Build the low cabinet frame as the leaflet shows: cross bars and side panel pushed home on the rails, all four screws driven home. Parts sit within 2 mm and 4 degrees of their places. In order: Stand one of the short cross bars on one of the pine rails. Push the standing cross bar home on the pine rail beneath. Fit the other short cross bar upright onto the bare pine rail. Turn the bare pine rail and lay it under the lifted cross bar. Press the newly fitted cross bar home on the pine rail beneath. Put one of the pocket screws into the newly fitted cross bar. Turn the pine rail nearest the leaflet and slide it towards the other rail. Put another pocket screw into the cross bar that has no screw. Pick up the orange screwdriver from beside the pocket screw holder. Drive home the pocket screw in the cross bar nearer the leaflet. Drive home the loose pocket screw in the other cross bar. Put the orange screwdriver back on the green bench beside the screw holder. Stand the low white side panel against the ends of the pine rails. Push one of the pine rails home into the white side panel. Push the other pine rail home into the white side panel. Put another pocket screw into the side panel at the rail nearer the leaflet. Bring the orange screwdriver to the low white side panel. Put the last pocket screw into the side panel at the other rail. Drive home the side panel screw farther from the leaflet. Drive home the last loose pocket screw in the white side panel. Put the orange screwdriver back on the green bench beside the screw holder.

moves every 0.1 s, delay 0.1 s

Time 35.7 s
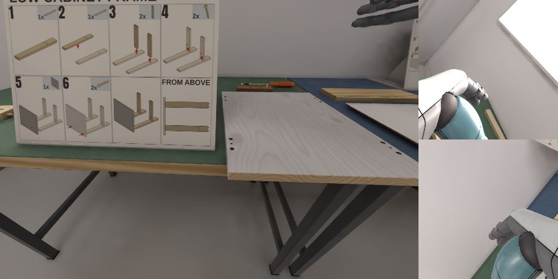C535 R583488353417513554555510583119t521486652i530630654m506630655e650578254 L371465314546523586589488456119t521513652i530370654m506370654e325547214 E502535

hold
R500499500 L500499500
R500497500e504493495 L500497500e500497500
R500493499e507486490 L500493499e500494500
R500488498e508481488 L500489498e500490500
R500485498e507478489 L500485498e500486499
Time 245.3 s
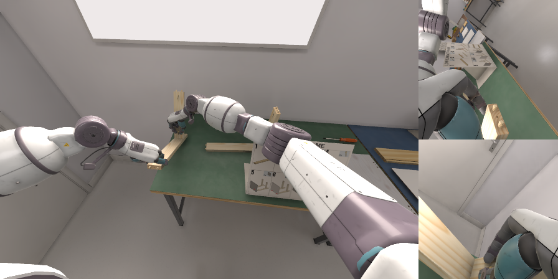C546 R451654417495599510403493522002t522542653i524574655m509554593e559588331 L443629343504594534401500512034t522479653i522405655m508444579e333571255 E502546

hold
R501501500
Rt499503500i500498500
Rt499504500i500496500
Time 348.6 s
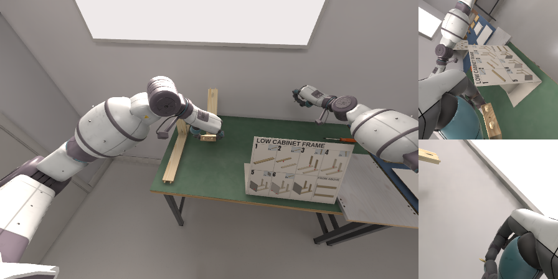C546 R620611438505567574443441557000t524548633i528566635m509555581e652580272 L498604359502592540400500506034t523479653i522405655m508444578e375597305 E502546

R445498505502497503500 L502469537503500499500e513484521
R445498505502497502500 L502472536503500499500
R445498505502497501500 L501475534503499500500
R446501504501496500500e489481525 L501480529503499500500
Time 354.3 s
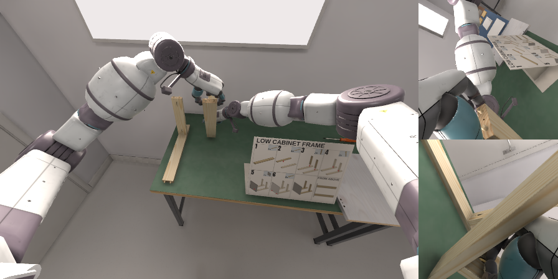C546 R502651434494579561400490502000t524548632i528566635m509555581e600557329 L500584385503589546400500506034t522478653i522405655m508444578e385587318 E502546

hold
hold
hold
R500502499
hold
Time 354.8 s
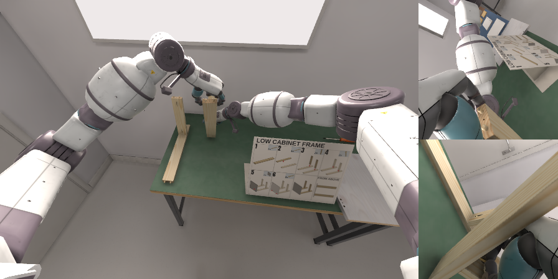C546 R502651434493579561401490502000t524548632i528566635m509555581e600558329 L500584385503589546400500506034t522478653i522405655m508444578e385587318 E502546

R501501498499501500500
R500500498
R500499498498500500500
R499498498
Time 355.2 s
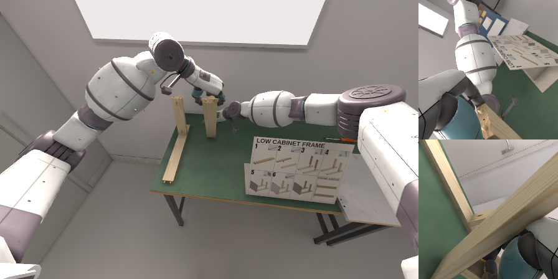C546 R502651433494580560401490503000t524548632i528566635m509555581e600556329 L500584385503589546400500506034t522478653i522405655m508444578e385587318 E502546

R500498498
hold
hold
hold
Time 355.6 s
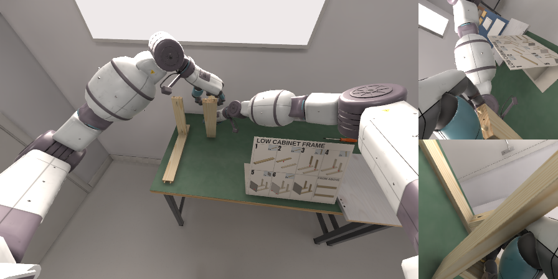C546 R502651432493581559401490503000t524548632i528566635m509555581e600556329 L500584385503589546400500506034t522478653i522405655m508444578e385586318 E502546

hold
R500500500
hold
R500501501
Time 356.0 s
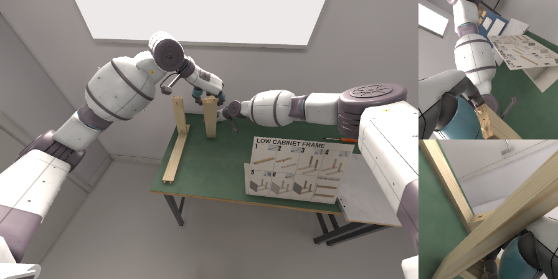C546 R502651432493581559401490503000t524548632i528566635m509555581e600556329 L500584385503589546400500506034t522478653i522405655m508444578e385586318 E502546

R500502502
hold
hold
hold
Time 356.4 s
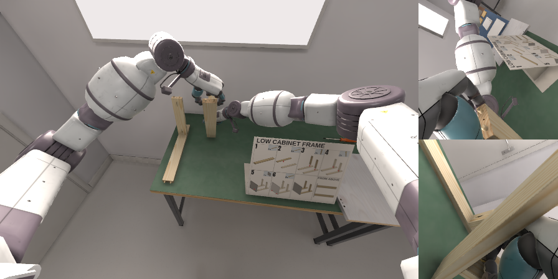C546 R502651433493581559401490503000t524548632i528566635m509555581e600557329 L500584385503589546400500506034t522478653i522405655m508444578e385586318 E502546

R501500500
hold
hold
R500500499
R500499498
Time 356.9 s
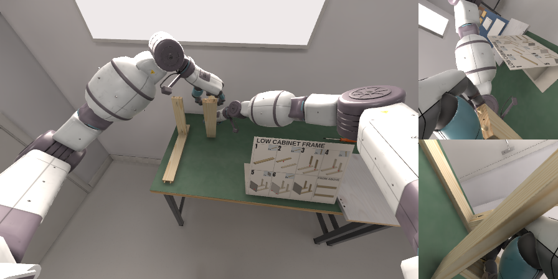C546 R502651433493581559401490503000t524548632i528566635m509555581e600557329 L500584385503589546400500506034t522478653i522405655m508444578e385586318 E502546

R500498497
hold
hold
R499501501
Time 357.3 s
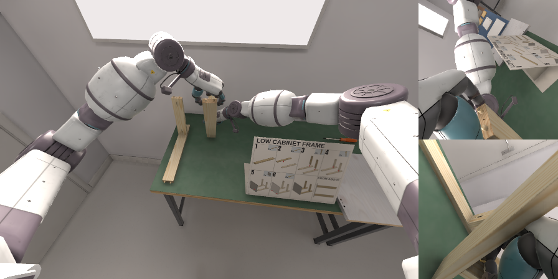C546 R502651432493581559401490503000t524548632i528566635m509555581e600556329 L500584385503589546400500506034t522478653i522405655m508444578e385586318 E502546

hold
R500502501
hold
R501502500
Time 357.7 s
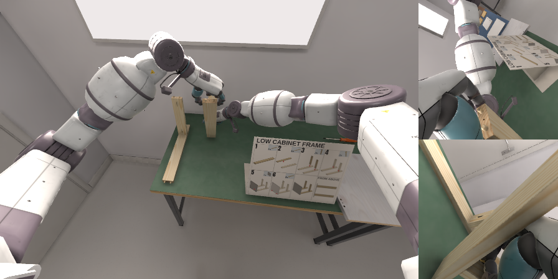C546 R502651433493581559401490503000t524548632i528566635m509555581e600557329 L500584385503589546400500506034t522478653i522405655m508444578e385586318 E502546

hold
R500501499
hold
R499501499499500500500
hold
R500501499
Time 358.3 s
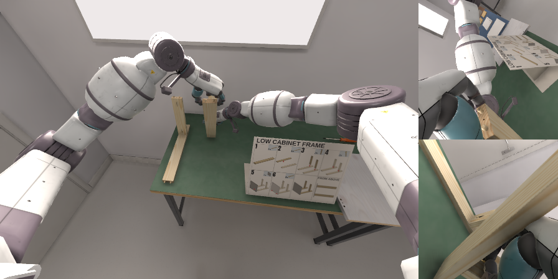C546 R502652432493582557401490503000t525548632i528566635m509555581e600557329 L500584385503589546400500506034t522478653i522405655m508444578e385586318 E502546

R500500499500500500500
R500500499499500500500
R500500499
hold
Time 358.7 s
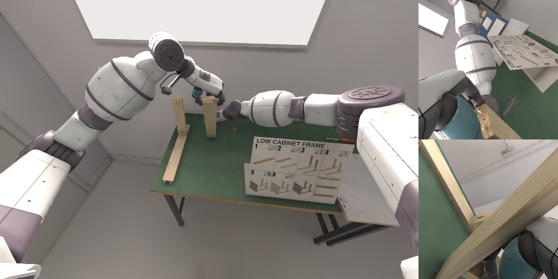C546 R502652432493582556401489504000t525549632i528566635m509555581e600557329 L500584385503589546400500506034t522478653i522405655m508444578e385586318 E502546

hold
hold
hold
R499500500
R498500500
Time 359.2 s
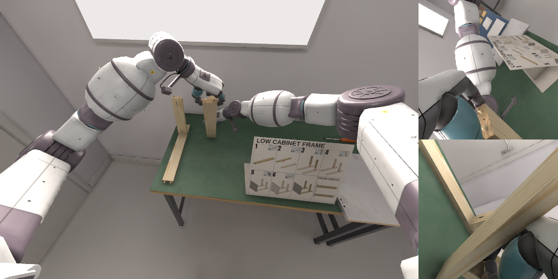C546 R502652432493583556401489504000t524548632i528566635m509555581e600557329 L500584385503589546400500506034t522478653i522405655m508444578e385586318 E502546

R498500500
hold
hold
R501500500
R502500500
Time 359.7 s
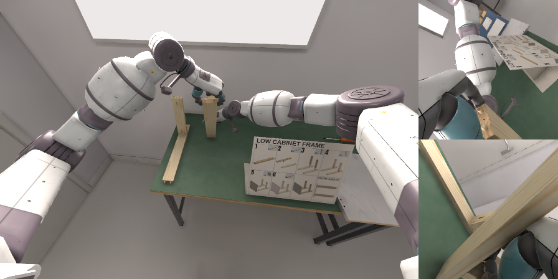C546 R502652432493582556401489503000t524548632i528566635m509555581e599557329 L500584385503589546400500506034t522478653i522405655m508444578e385586318 E502546

R502499499499500499500t501502499i501497498
R501498498
R500498498498499500500
R500499498498500501500
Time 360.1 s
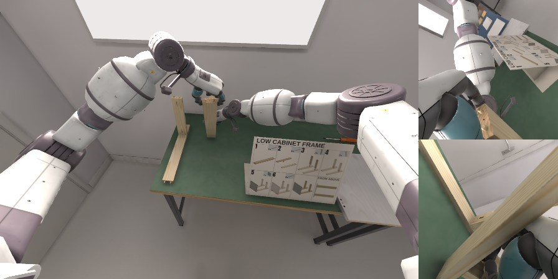C546 R502651431494583555401490503000t525548632i528566635m509555581e599556329 L500584385503589546400500506034t522478653i522405655m508444578e385586318 E502546

hold
hold
hold
R500500499
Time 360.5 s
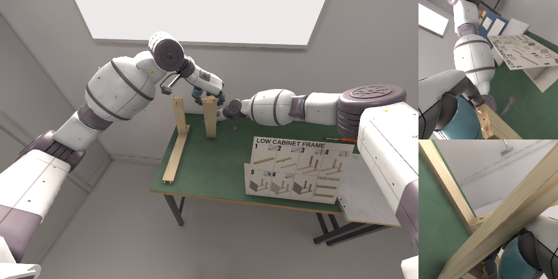C546 R502651431493584554401489504000t525548632i528566635m509555581e600557329 L500584385503589546400500506034t522478653i522405655m508444578e385586318 E502546

hold
hold
R500500500
R499500500e497497502
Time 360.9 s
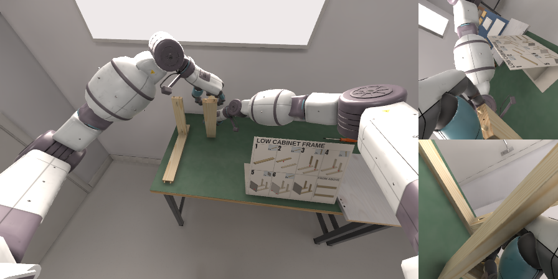C546 R502651431493584554401489504000t525548632i528566635m509555581e600556329 L500584385503589546400500506034t522478653i522405655m508444578e385586318 E502546

hold
R498500500
hold
hold
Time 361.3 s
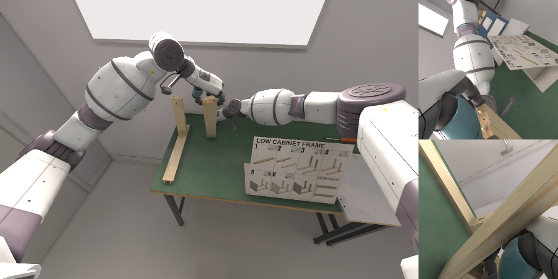C546 R502651431493584554401489504000t525548632i528566635m509555581e599556329 L500584385503589546400500506034t522478653i522405655m508444578e385586318 E502546

R500501500
hold
R500501501
R500501501
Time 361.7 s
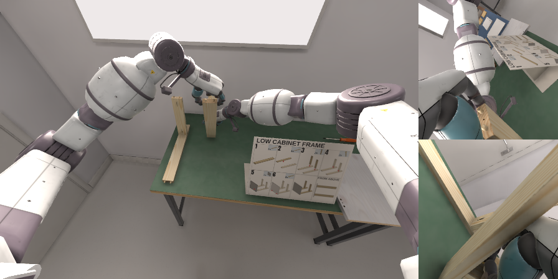C546 R502651431493584554401489504000t525548632i528566635m509555581e599556329 L500584385503589546400500506034t522478653i522405655m508444578e385587318 E502546

R501502501
R501501500501500500500
hold
R500500500
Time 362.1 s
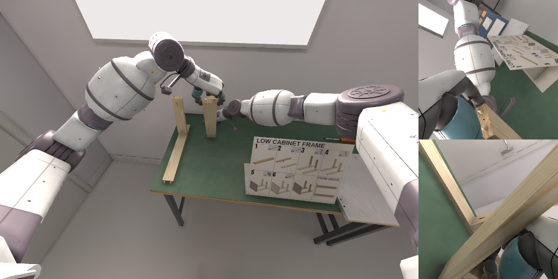C546 R502652431493584554401489504000t525548632i528566635m509555581e599557329 L500584385503589546400500506034t522478653i522405655m508444578e385586318 E502546

hold
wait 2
R500501500
R500501500499500500500
R500501499498500500500
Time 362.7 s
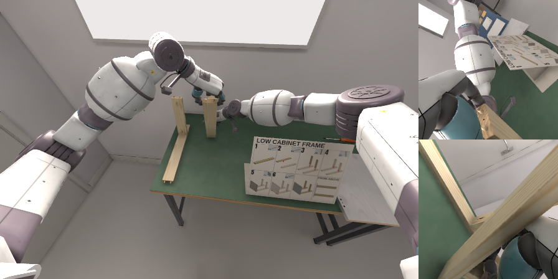C546 R502652432493584554401489504000t525548632i528566635m509555581e599557329 L500584385503589546400500506034t522478653i522405655m508444578e385586318 E502546

hold
hold
hold
R500501500499500500500
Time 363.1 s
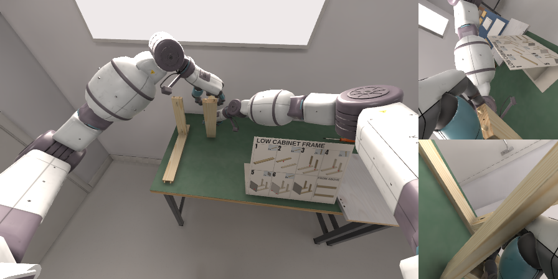C546 R502652431493585553401489504000t525548632i528566635m509555581e599557329 L500584385503589546400500506034t522478653i522405655m508444578e385586318 E502546

hold
R500501499498500500500
hold
hold
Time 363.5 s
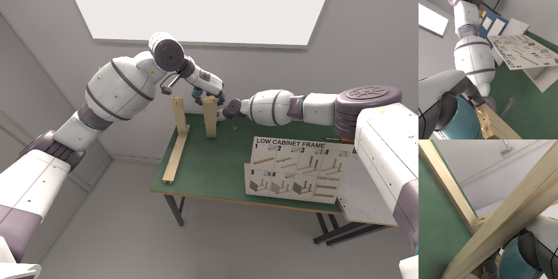C546 R502653431493586551401489504000t525548632i528566635m509555581e599557329 L500584385503589546400500506034t522478653i522405655m508444578e385586318 E502546

hold
R500500500499500500500t500502500
Rt500501500i500499500
Rt500499500i500501500
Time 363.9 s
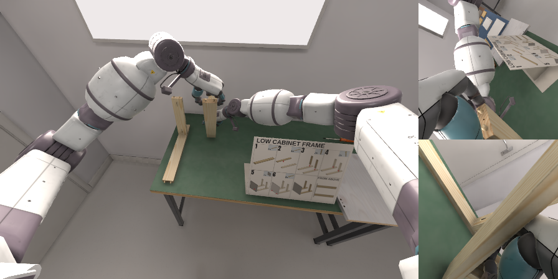C546 R502653431493586550401489504000t525548633i528566635m509555581e598557329 L500584385503589546400500506034t522478653i522405655m508444578e385586318 E502546

hold
Ri500501500
Rt500498500i500502500
Rt500497500i500503500
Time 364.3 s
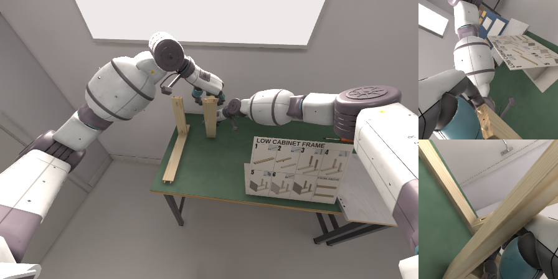C546 R502653431493586550401490504000t525547633i528567635m509555581e598558329 L500584385503589546400500506034t522478653i522405655m508444578e385586318 E502546

Rt500494500i499508500m500500502
Rt500493501m500499506
Rt500493501m500500507
Rt499495501m500500508
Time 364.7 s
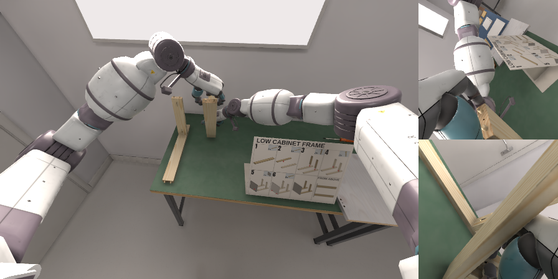C546 R502652431493586550401490504002t525542633i527574635m509554584e598557329 L500584385503589546400500506034t522478653i522405655m508444578e385586318 E502546

R500498500t499496501m500500506
R500493500m500500505
R500486504502500499500
R500480509503501497500t500503500
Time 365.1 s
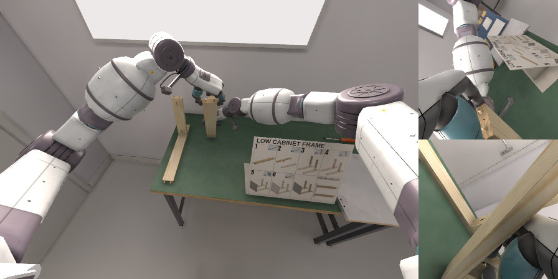C546 R502651431493586550401490504007t524537633i527575635m509554592e599556329 L500584385503589546400500506034t522478653i522405655m508444578e385586318 E502546

R499477512504501496500t500504500
R499476514504501496500e488468507
R500484510503501497500e490476505
Re495486503
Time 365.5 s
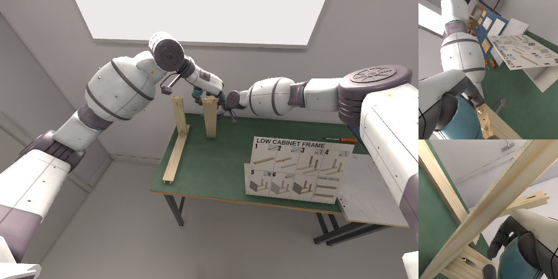C546 R502642436498583555400494505003t524541633i527575635m509554593e596547331 L500584385503589546400500506034t522478653i522405655m508444578e385586318 E502546

hold
hold
hold
hold
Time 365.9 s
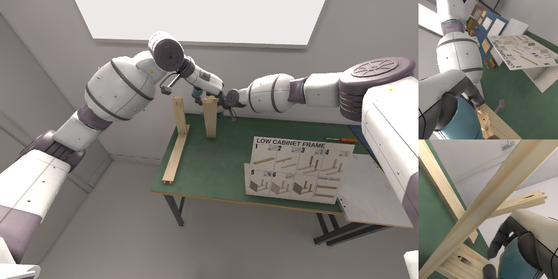C546 R502640436499583556400495505003t524541633i527575635m509554593e594543332 L500584384503589546400500506034t522478653i522405655m508444578e385586318 E502546

hold
hold
R499501500
hold
hold
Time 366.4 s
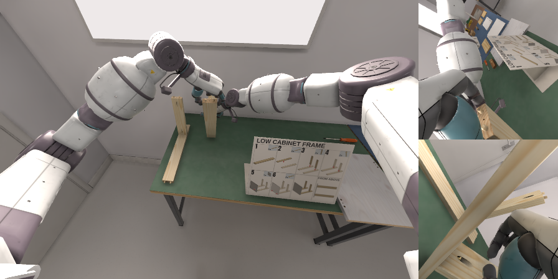C546 R502641436499583556400495505003t524541633i527575635m509554593e594543332 L500584384503589546400500506034t522478653i522405655m508444578e385586318 E502546

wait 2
Rt500498502i498503504
Rt500487513i496516515
Rt501471520i495537520
Rt498455517i496543514
Rt499460507i499536502
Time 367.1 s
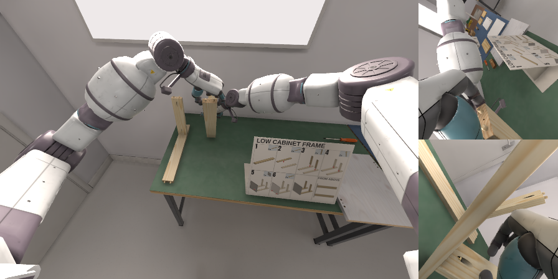C546 R502641436499583556400495505024t524529646i523592651m509554593e594543332 L500584384503589546400500506034t522478653i522405655m508444578e385586318 E502546

Rt497472498
Ri500508498
Ri500506498
hold
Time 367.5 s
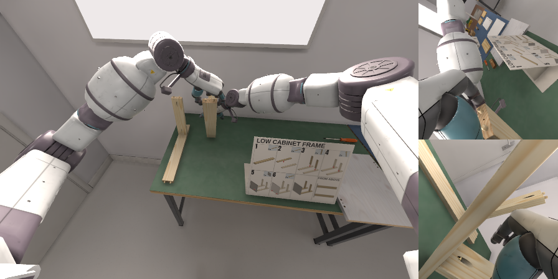C546 R502641436499583556400495505081t522488652i522624654m509554593e594543332 L500584384503589546400500506034t522478653i522405655m508444578e385586318 E502546

R502498499500499500500t500508501i500496501
R510493495499496502500t500512502i500492502
R520487490498493504500t500514502i500489502
R532482486497491506500t500513501i500489501
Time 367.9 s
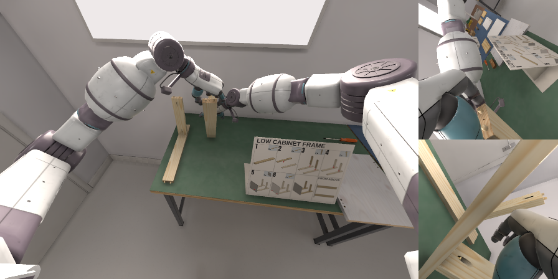C546 R503640435497583555400494503076t522493653i522625654m509554593e597545331 L500584384503589546400500506034t522478653i522405655m508444578e386586318 E502546

R538476485497489506500t500512500i500489500 L501500499
R540475485496489505500t500511500i500490500e537515477 L500502496
R539475486496491503500t500510500i500490500e530502480 L499505492
R538475486496493500500t500510500i500490500e526492483 L498509485499500500500
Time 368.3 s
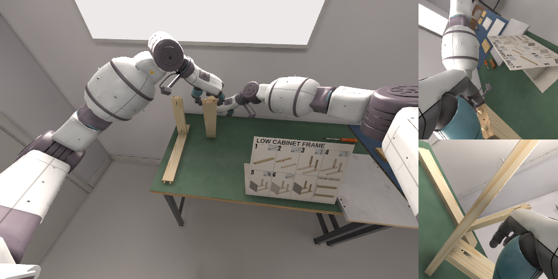C546 R516631429484585550401487490054t522508653i522611655m509554593e613553322 L499584384503589546400500506034t522478653i522405655m508444578e384587318 E502546

R538477486497495498500t500510500i500490500e525487484 L498514478
R538477486497497496500t500509500i500490500e523481485 L499520470498500500500
R539477486498499495500t500509500i500489500e523476484 L499524467498500501500
R539476486498501493500t500508500i501490500 L498527465497500501500
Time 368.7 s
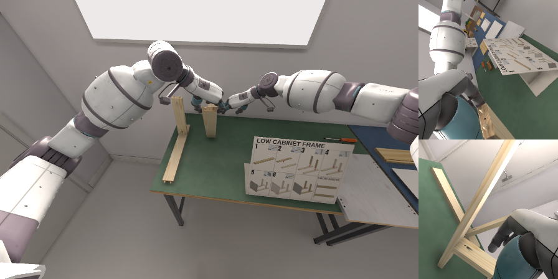C546 R531622423482587546402489484037t521519654i522598655m509554593e624549315 L499589376503590544400500506034t522478653i522405655m508444578e382590314 E502546

R538478485499503492500t500502499i500496499m500500499 L498530464497500500500
R537477484500505491500t500498500i500498500 L498532465497500500500
R536477483501508490500t500500499i500498500m499500500e522462476 L498533466497500500500
R535476481503511490500t500499500i500499500e521458474 L498534468497500501500
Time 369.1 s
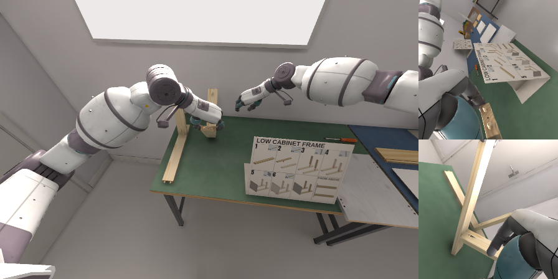C546 R547613417493588546401499488027t521525653i522590654m509554592e634538307 L498601361503591542400500506034t522478653i522405655m508444578e376596306 E502546

R534478480504513492500t500505499i500495499m500500499e520458471 L499535470497500501500
R532479479504515494500t500501500i500499500m500500501e520462469 L501536475497500500500
R529481480505517497500e518467469 L502537480497500500500
R524485482505518500500t500503500i500497500m500500499e519481470 L504539486496501500500
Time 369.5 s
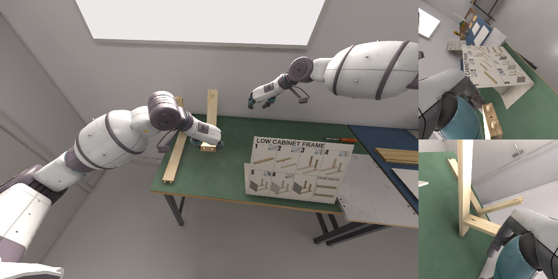C546 R562604410511585551401510506024t522527653i522587654m509554592e642522296 L498615349502592539400500506034t522478653i522405655m508444578e372603298 E502546

R520486485505517504500t500501501i500501500m500500501e519493471 L506539492497502501500
R517490489503517507500e520506473 L508541496497502501500
R516492492503516509500i500502500m500500501e519514475 L508541500497502500500
R514493495503515511500 L508542503497501500500
